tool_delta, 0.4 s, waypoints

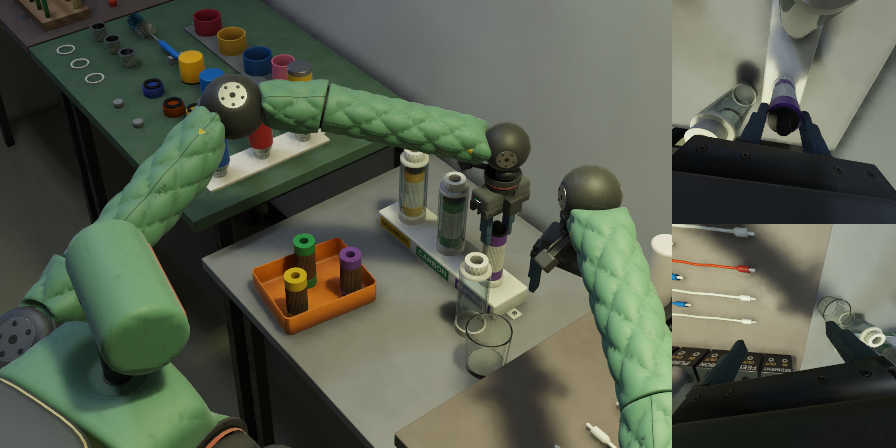R 345 1059 1053, 0 100 0, -81 0 58, 110. L 289 1221 1399, 0 100 0, 83 0 56, 43. Camera 1292, -1 65 76, 100 2 0

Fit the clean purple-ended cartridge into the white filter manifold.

R497499502 L501503504500500500516
